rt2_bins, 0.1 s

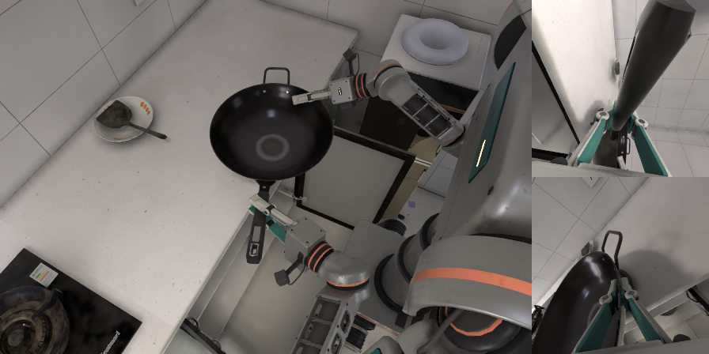R 530 -231 524, 84 17 -51, -14 -84 -52, 4. L 460 146 560, 94 -29 -17, 10 -25 96, 22. Camera 241 464 1333, 26 -44 -86, -88 -47 -3

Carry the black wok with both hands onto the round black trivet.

0 140 122 127 128 128 128 255 141 122 126 128 128 128 255
